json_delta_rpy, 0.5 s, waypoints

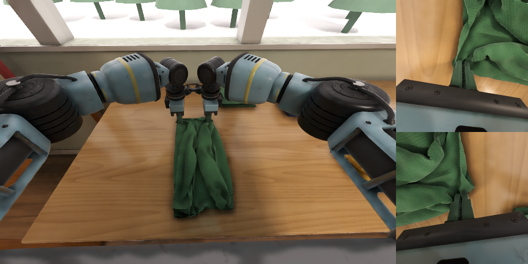R 627 -55 21, 0 0 -100, 100 3 0, 4. L 629 66 20, 0 0 -100, -100 -4 0, 4. Base. Head -1 50. Camera 218 -2 421, 65 -2 -76, -2 -100 0

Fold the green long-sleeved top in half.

{"right": {"position": {"x": -27.4, "y": -3.1, "z": 49.1}, "rotation": {"roll": 0.1, "pitch": 0.3, "yaw": 0.1}, "grip": 0.00}, "left": {"position": {"x": -29.2, "y": 0.6, "z": 51.1}, "rotation": {"roll": -0.2, "pitch": -0.1, "yaw": 0.0}, "grip": 0.00}, "base": {"forward": -0.1, "left": 0.0, "turn_left": 0.0}}
